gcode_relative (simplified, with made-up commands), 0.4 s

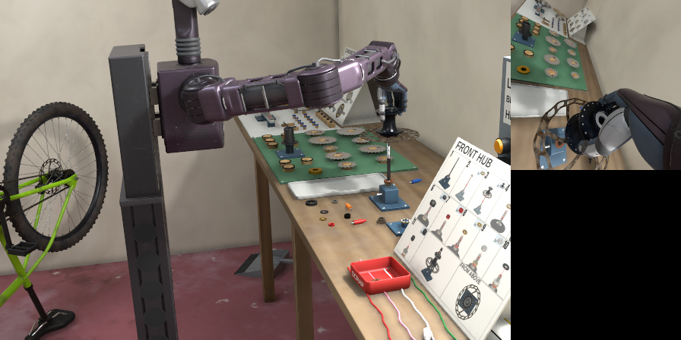R 559 -88 256, -4 3 -100, 64 77 0, 61, tips 13 8 104, 18 88 104, 3 76 105, -10 77 102, -23 76 91. Base. Camera -22 -1746 673, 12 94 -30, 99 -15 -6

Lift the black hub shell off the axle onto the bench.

G91 G1 X0.0 Y0.0 Z0.0 A0.0 B0.0 C0.0 S47.0
M100 (index) -0.4 1.3 0.2
M100 (middle) -0.3 0.3 1.2
M100 (ring) 0.0 -1.2 -0.2
